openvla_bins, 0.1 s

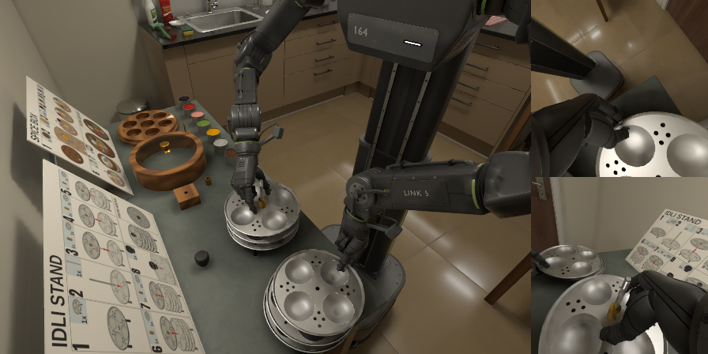R -11 58 726, 39 80 47, -44 60 -66, 38, tips 13 4 105, 13 74 105, 5 37 62, -8 33 55, -18 33 50. L 168 198 658, -52 85 10, -52 -22 -82, 0, tips 13 -35 104, 22 -44 105, 6 -45 103, -9 -36 47, -18 -35 43. Base. Camera 632, -2 -75 -67

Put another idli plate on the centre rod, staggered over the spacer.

125 125 127 128 128 128 122 128 128 128 128 128 128 128 128 128 128 128 128 128 128 128 128 128 128 128 128 128 0 128 129 129 128 128 128 128 128 128 128 128 128 128 128 128 128 128 128
